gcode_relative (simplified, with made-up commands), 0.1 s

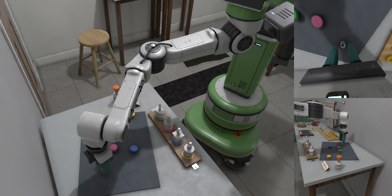R 994 -128 57, 0 0 -100, 17 99 0, 34. Base. Camera 1213 256 802, -55 -46 -70, -64 77 1

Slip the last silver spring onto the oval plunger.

G91 G1 X0.1 Y-0.1 Z-4.7
